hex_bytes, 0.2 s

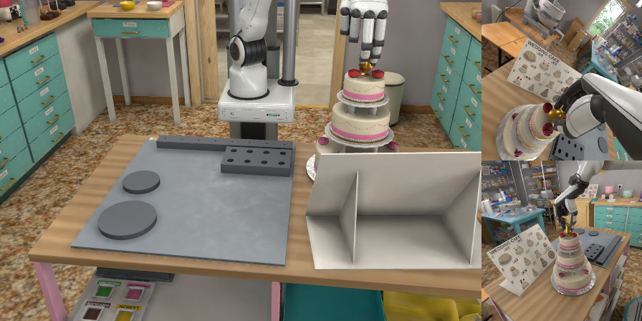R 315 341 1125, 0 100 4, -16 4 -99, 21, tips 21 43 177, 34 85 179, 9 85 178, -15 61 80, -31 59 72. Base. Camera 694, -1 50 87, 100 2 0

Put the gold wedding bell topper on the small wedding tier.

800800800800800800D4080080080080182E803800829807800800800800800800800800800
